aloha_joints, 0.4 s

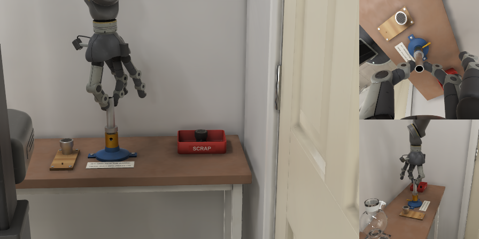R joints -2 31 -40 110 13 55 -27, 502 -257 156, 2 -1 -100, 77 -64 2, 14, tips 0 -20 175, 30 97 175, 0 18 177, -30 99 174. Torso joints 746. Camera -972 -257 570, 95 -11 -31, -12 -99 -1
[-0.043, 0.539, -0.701, 1.926, 0.222, 0.956, -0.472, 0.09, 0.000, -0.020, 0.175, 0.030, 0.097, 0.175, 0.000, 0.018, 0.177, -0.030, 0.099, 0.174, 0.746]

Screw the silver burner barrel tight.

[-0.238, 0.659, -0.960, 1.919, 0.383, 1.056, 0.289, 0.00, 0.000, 0.002, 0.165, 0.030, 0.096, 0.176, 0.000, -0.015, 0.160, -0.030, 0.095, 0.176, 0.747]
